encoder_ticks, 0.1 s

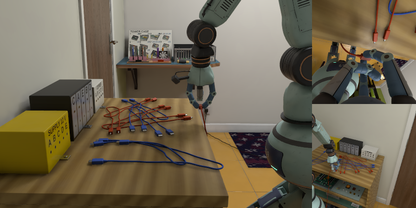R joints 1 -1 136 -19 38 115, 275 -55 882, -5 -21 -98, -17 -96 21, 18, tips 0 28 100, 11 0 142, -12 5 144. Torso joints 185. Base. Camera 405 944 1160, 2 -96 -26, -100 -2 -1
2054,2035,3600,1827,2483,3362,18,0,28,100,11,0,142,-12,5,144,185,0,0,2048

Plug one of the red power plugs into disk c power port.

2054,2035,3600,1828,2484,3361,15,0,28,101,-10,3,131,8,0,133,185,0,0,2048
